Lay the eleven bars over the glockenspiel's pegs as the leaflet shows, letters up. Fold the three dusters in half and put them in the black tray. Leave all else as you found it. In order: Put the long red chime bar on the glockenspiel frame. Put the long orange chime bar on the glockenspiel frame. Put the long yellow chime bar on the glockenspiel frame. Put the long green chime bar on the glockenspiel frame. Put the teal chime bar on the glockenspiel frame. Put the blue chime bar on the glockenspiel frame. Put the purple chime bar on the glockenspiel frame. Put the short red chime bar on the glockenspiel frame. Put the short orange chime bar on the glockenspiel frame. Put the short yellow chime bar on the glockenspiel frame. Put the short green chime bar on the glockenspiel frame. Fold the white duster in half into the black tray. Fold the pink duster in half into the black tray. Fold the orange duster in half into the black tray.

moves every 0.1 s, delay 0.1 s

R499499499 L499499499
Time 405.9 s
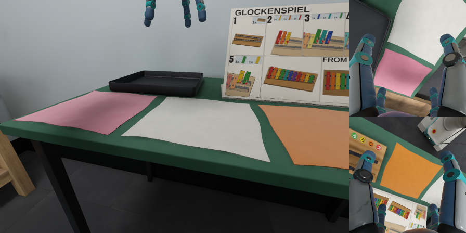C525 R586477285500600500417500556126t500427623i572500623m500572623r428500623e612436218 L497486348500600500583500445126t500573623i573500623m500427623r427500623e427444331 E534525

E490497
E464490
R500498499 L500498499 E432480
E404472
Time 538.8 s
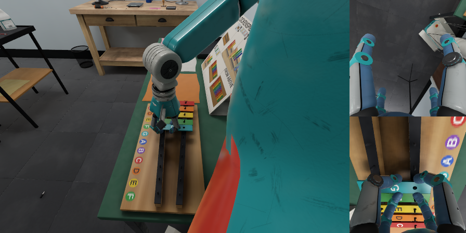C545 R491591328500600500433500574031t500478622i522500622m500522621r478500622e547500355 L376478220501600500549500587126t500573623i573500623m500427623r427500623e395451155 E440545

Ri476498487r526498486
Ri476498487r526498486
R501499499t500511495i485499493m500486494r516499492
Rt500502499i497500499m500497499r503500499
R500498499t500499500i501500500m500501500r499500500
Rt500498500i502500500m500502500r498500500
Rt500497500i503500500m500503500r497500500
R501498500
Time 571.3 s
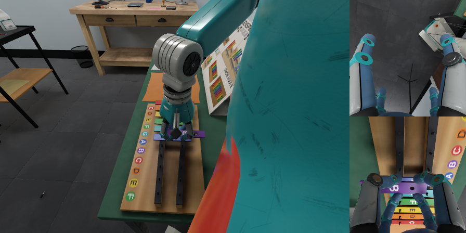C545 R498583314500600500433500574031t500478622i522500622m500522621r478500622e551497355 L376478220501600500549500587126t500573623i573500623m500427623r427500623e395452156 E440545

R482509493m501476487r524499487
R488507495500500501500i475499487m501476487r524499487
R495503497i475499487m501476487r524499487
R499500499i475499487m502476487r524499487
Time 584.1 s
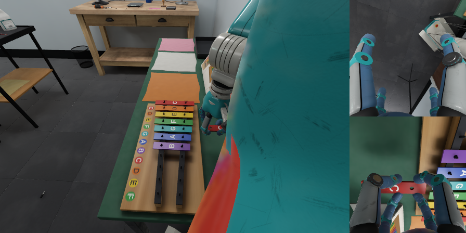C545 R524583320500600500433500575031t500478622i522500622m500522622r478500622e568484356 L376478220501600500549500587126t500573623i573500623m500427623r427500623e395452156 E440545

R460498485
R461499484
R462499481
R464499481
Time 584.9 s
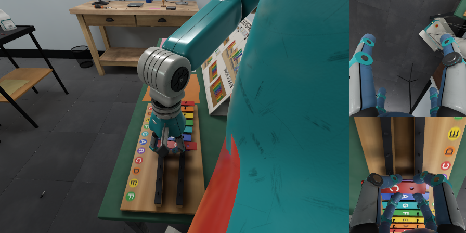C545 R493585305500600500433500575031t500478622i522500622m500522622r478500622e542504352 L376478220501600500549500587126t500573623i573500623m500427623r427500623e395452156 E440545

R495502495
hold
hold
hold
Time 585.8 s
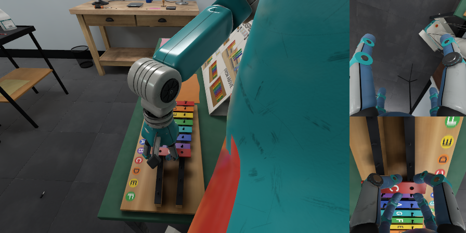C545 R490588303500600500433500575031t500478622i522500622m500522622r478500622e539508350 L376478220501600500549500587126t500573623i573500623m500427623r427500623e395452156 E440545

R501502500e497500500
R501503500500500500500e497500500
R501504500
R500503499
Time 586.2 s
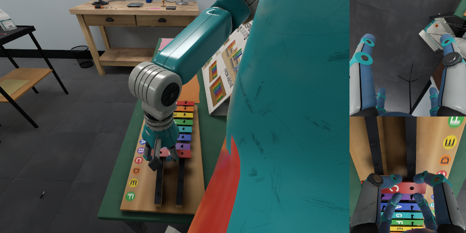C545 R490590303500600500433500574031t500478622i522500622m500522622r478500622e538508350 L376478220501600500549500587126t500573623i573500623m500427623r427500623e395452156 E440545

R500502499
R501501500
R501500500
hold
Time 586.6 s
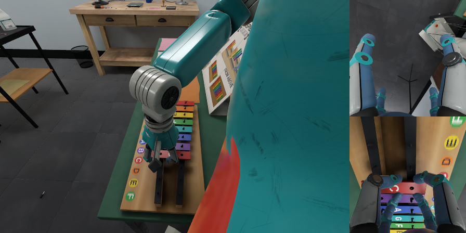C545 R490591303500600500433500574031t500478622i522500622m500522622r478500622e538509350 L376478220501600500549500587126t500573623i573500623m500427623r427500623e395452156 E440545

hold
Rt500509496i486500494m500486494r514500494
Rt500501500i498500500m500498500r502500500
Rt500499500i501500500m500501500r499500500
R501498500t500498500i502500500m500502500r498500500
R501498500t500498499i502500499m500503499r497500499
Rr498500500
Rr498500500
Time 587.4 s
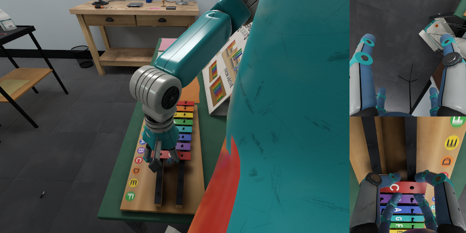C545 R490591303500600500433500574038t500474622i526500622m500525622r475500622e538509350 L376478220501600500549500587126t500573623i573500623m500427623r427500623e395452156 E440545

R500498500m500501500
hold
R501498499
R501498499
Rt500499501i502500501m500501501r499500501
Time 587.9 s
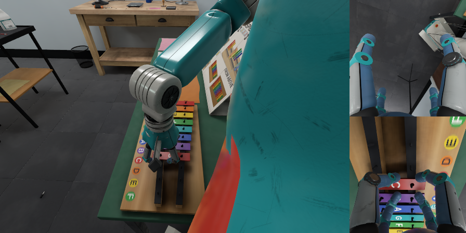C545 R490591303500600500433500574041t500473622i527500622m500527622r473500623e538509350 L376478220501600500549500587126t500573623i573500623m500427623r427500623e395452156 E440545

Rt500498501i503500501m500502501r498500501
Rt500497501m500502501r498500501
R500498500r498500501
R500493500r497500501
R502487501r499500500
R507484505t500500501
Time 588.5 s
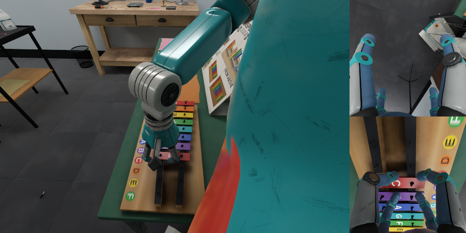C545 R490588303500600500433500574044t500471623i528500623m500528623r471500623e539507350 L376478220501600500549500587126t500573623i573500623m500427623r427500623e395452156 E440545

R513484511
R522488518
R530492523
R536496523
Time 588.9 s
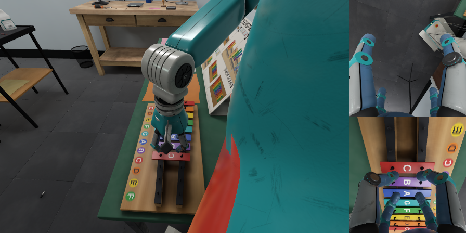C545 R499583310500600500433500574044t500471624i528500623m500528623r472500623e548499355 L376478220501600500549500587126t500573623i573500623m500427623r427500623e395452156 E440545

R538498519
R540499515500501500500
R541499513
R541499512
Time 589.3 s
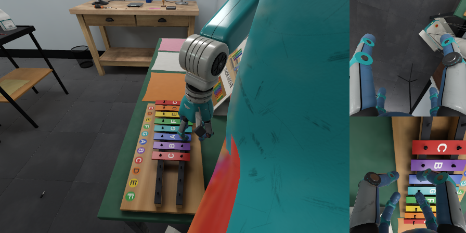C545 R513583317500600500434500575044t500471624i528500623m500528623r472500623e559491356 L376478220501600500549500587126t500573623i573500623m500427623r427500623e395452156 E440545

R541500510e524475499
R542500509
R541500508
R542500509
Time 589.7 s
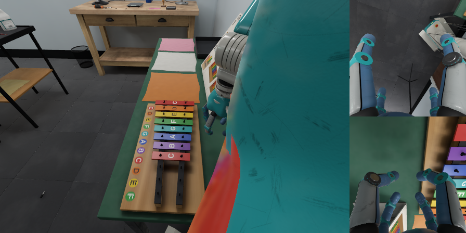C545 R531584322500600500434500575044t500471624i529500623m500528623r472500623e571481355 L376478220501600500549500587126t500573623i573500623m500427623r427500623e395452156 E440545

R542500508
R542501508
R542502507
R542502506
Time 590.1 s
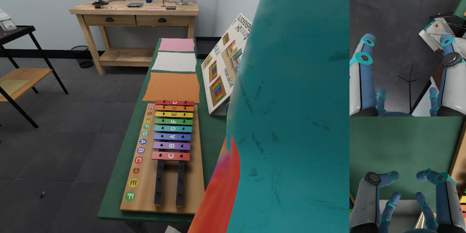C545 R549584325500600500434500575044t500471624i529500623m500528623r472500623e579471353 L376478220501600500549500587126t500573623i573500623m500427623r427500623e395452156 E440545

R543502506
R543503505
R542504505
R541504505
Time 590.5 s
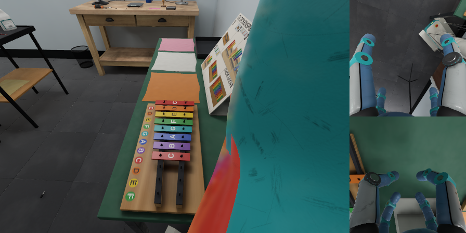C545 R568586328500600500434500575044t500471624i529500623m500528623r472500623e585465350 L376478220501600500549500587126t500573623i573500623m500427623r427500623e395452156 E440545

R541505505500499500500
R541508504
R539510503500499500500
R534511502
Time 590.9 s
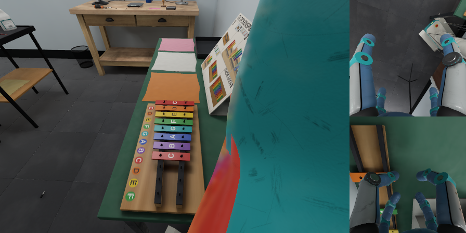C545 R586590330500600500433500574044t500471624i529500623m500528623r472500623e589464347 L376478220501600500549500587126t500573623i573500623m500427623r427500623e395452156 E440545

R528511501500499500500
R521509501
R514506500
R507502500
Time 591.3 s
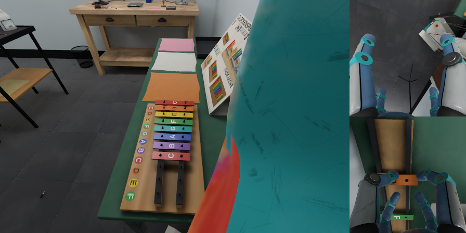C545 R597594330500600500432500574044t500471624i529500623m500528623r472500623e595469343 L376478220501600500549500587126t500573623i573500623m500427623r427500623e395452156 E440545

hold
hold
R500499500
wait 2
R500499500
hold
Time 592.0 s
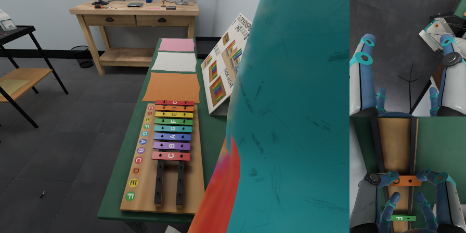C545 R598595330500600500432500574044t500471624i529500623m500528623r472500623e595469343 L376478220501600500549500587126t500573623i573500623m500427623r427500623e395452156 E440545

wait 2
R500501500
R501503500
R501504500
R501505500
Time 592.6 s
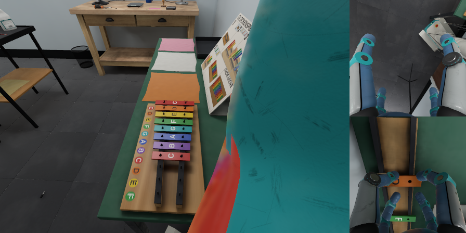C545 R598595330500600500433500574044t500471624i529500623m500528623r472500623e595470343 L376478220501600500549500587126t500573623i573500623m500427623r427500623e395452156 E440545

R501505500
R500505500
R500504500
R501504500
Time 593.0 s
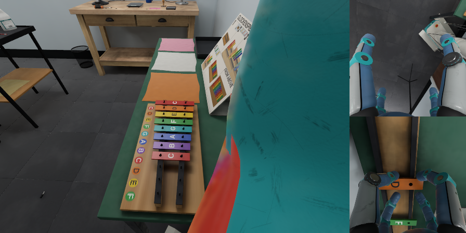C545 R598598331500600500432500574044t500471624i529500623m500528623r472500623e596473342 L376478220501600500549500587126t500573623i573500623m500427623r427500623e395452156 E440545

R501503500
R500502500
hold
hold
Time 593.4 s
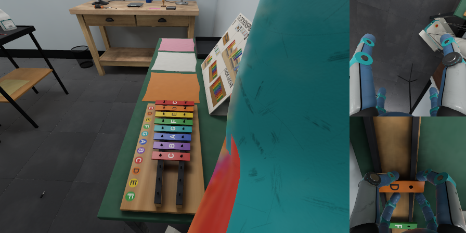C545 R598600331500600500432500574044t500471624i529500623m500528623r472500623e596474342 L376478220501600500549500587126t500573623i573500623m500427623r427500623e395452156 E440545

Rt500505499i497500500m500497500r504500500
Rt500506499i496500500m500496500
Rr504500500
Rt500503500i496500500m500496500r504500500
Rt500503499i495500499m500495499r506500498
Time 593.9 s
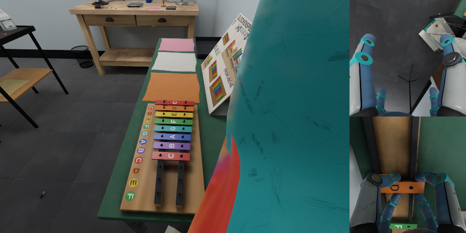C545 R598600331500600500432500574037t500475623i526500623m500526623r474500623e596474342 L376478220501600500549500587126t500573623i573500623m500427623r427500623e395452156 E440545

Rt500511496i485500494m500484494r517500493
Rt500519491i475500487m500475487r526500486
Rt500520490i474500486m500474486r526500486
Rm500476487
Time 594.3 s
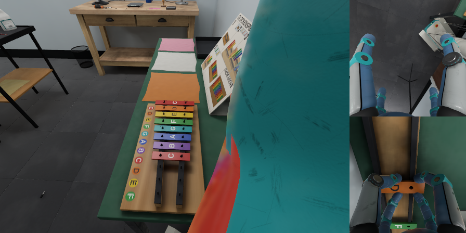C545 R598600331500600500432500574031t500478623i523500622m500522622r478500622e596474342 L376478220501600500549500587126t500573623i573500623m500427623r427500623e395452156 E440545

Rt500518491i477500488m500477488r524500487
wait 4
R500494499
R499487499
R494481499
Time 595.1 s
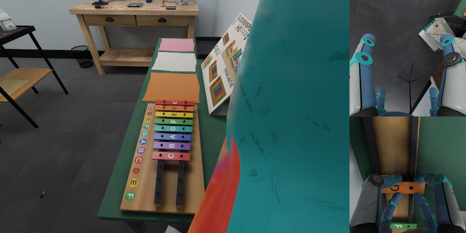C545 R598599331500600500432500574031t500478622i522500622m500522622r478500622e596473342 L376478220501600500549500587126t500573623i573500623m500427623r427500623e395452156 E440545

R487479497500501500500
R477480495
R468483494500501500500
R463487494i476499488r524499487
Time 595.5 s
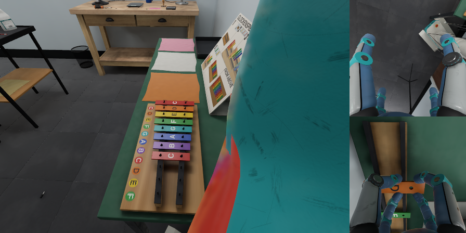C545 R592591330500600500433500574031t500478622i522500622m500522622r478500622e592466345 L376478220501600500549500587126t500573623i573500623m500427623r427500623e395452156 E440545

R461490495
R461492495
R461493496i477499488r524499487e487503508
R460494496
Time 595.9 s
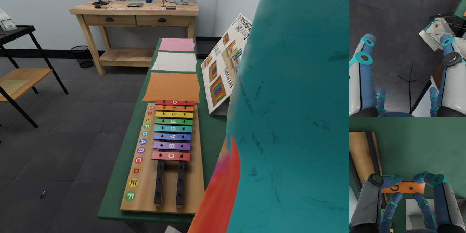C545 R573586327500600500433500575031t500478622i522500622m500522622r478500622e586465349 L376478220501600500549500587126t500573623i573500623m500427623r427500623e395452156 E440545

R459495497
R460496496
R460496496i477499488r524499487
R460497496i477499488r524499487
